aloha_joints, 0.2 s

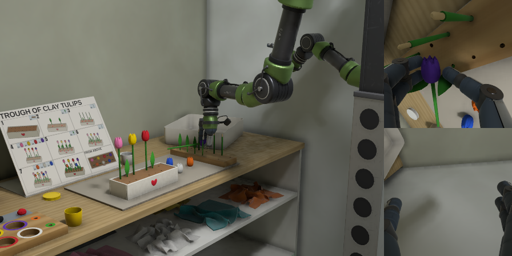R joints 4 -12 130 0 -75 0, 572 -255 372, 99 -7 -12, 12 0 99, 126, tips 0 -75 146, 12 74 147, -12 74 147. L joints -7 10 79 -7 -100 -22, 554 160 73, 40 -18 -90, -78 45 -44, 25, tips 0 1 142, 12 -41 146, -12 -41 148. Torso joints 776. Base. Camera -873 1472 611, 73 -64 -23, -66 -75 0
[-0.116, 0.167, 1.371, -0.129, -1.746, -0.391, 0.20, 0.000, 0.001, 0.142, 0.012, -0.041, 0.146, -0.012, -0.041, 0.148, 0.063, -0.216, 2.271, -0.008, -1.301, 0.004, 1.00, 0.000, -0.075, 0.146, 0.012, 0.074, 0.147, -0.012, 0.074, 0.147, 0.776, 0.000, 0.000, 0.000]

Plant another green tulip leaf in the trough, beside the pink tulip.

[-0.112, 0.160, 1.390, -0.130, -1.765, -0.393, 0.08, 0.000, 0.001, 0.142, 0.012, -0.033, 0.145, -0.011, -0.032, 0.147, 0.061, -0.216, 2.273, -0.009, -1.302, 0.005, 1.00, 0.000, -0.075, 0.146, 0.012, 0.074, 0.147, -0.012, 0.074, 0.147, 0.776, 0.000, 0.000, 0.000]
